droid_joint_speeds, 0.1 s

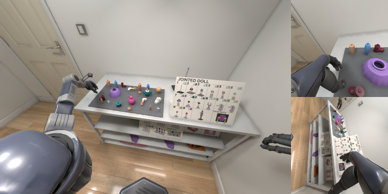R joints 91 65 -45 114 98 -101 -49, 358 -362 254, 30 -17 -94, 51 86 0, 96, tips 15 -12 123, 21 106 124, 4 106 125, -13 107 122, -28 104 102. L joints 64 68 -42 35 56 -57 5, 565 661 86, 24 -25 -94, -73 -69 0, 36, tips 15 -21 124, 24 -72 125, 7 -73 125, -10 -40 66, -21 -39 59. Torso joints 481. Base. Camera 110 31 608, 69 27 -68, 36 -93 0

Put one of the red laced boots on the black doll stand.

[0.00, 0.00, 0.00, 0.00, 0.00, 0.00, 0.00, 0.00, 0.000, 0.000, 0.000, 0.000, 0.000, 0.000, 0.000, 0.000, 0.000, 0.000, 0.000, 0.000, 0.000, 0.000, 0.000, -0.09, 0.13, 0.07, -0.23, 0.26, -0.23, -0.82, 0.62, 0.000, 0.000, 0.000, 0.000, 0.000, 0.000, 0.000, 0.000, 0.000, 0.000, 0.000, 0.000, 0.000, 0.000, 0.000, 0.000, 0.000, 0.000, 0.00]
